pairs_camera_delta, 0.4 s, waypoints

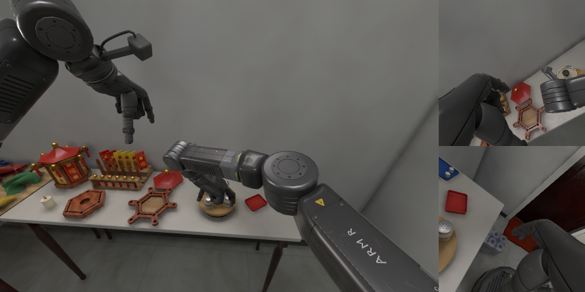R -15 195 567, 0 87 50, 100 5 -8, 96, tips 15 -12 123, 23 106 124, 6 106 125, -10 40 66, -21 39 59. L -195 -46 394, 0 86 51, -6 51 -86, 72, tips 15 12 123, 15 -105 124, 6 -43 74, -10 -40 66, -21 -39 60. Base. Head 3 29. Camera 684, 0 -87 -50

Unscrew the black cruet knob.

R: position x=+0 y=+0 z=+7 rotation rx=-0.4 ry=+0.3 rz=+0.1 thumb thumb_x=+0 thumb_y=+0 thumb_z=+0 index index_x=+0 index_y=+0 index_z=+0 ring ring_x=+0 ring_y=+0 ring_z=-1 little little_x=+0 little_y=+0 little_z=+0 | L: position x=+0 y=-1 z=+9 rotation rx=-0.4 ry=+0.0 rz=+0.0 grip=+1 thumb thumb_x=+0 thumb_y=+0 thumb_z=+0 index index_x=+0 index_y=+0 index_z=+0 middle middle_x=+0 middle_y=+0 middle_z=+0 ring ring_x=+0 ring_y=+0 ring_z=+0 little little_x=+1 little_y=+0 little_z=+0 | base forward=+83 left=+4 turn_left=-0.5
